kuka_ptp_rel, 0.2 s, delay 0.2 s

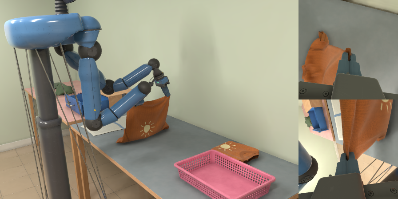R joints 10 -9 131 62 -112 20, 359 -78 282, 5 82 -57, 4 -57 -82, 4. L joints -29 37 83 -7 -99 28, 635 -65 287, 37 -7 -93, 0 -100 8, 4. Torso joints 773. Base. Camera -453 -1616 759, 50 83 -25, 84 -53 -6

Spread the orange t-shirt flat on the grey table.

R: PTP_REL {A1 0.07, A2 -0.12, A3 0.17, A4 0.04, A5 -0.04, A6 -0.03}
R: GRIP(0.0)
L: PTP_REL {A1 -0.07, A2 -0.09, A3 0.26, A4 -0.06, A5 -0.13, A6 0.03}
L: GRIP(5.7)
SET_base({forward 0.6, left -41.7, turn_left 0.19})
